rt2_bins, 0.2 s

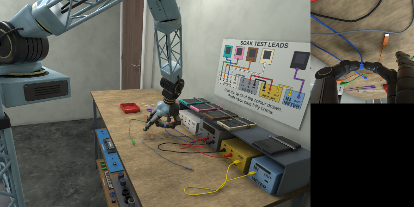R 612 -236 43, 24 26 -94, -65 76 4, 8, tips 0 -18 158, 30 101 174, 0 13 161, -30 96 176. Base. Camera -140 -821 489, 71 63 -32, 68 -73 7

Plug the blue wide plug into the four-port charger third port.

0 135 139 131 127 127 93 255 128 130 127 128 128 128 128 125 126 128 128 128 128 128 128
